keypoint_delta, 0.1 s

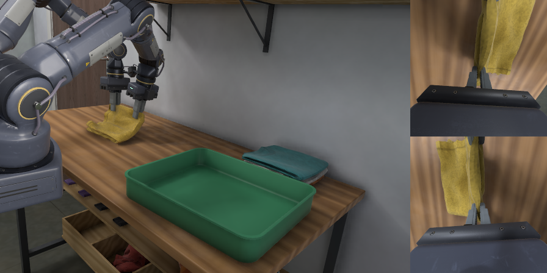R -227 306 1172, -21 97 8, 60 6 80, 7. L -334 308 1260, 0 100 -8, -60 -7 -80, 7. Base. Camera 392, 3 30 95, 100 -8 0

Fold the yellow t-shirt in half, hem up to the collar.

R494488493507501510502498503 L495487492508501509503499502
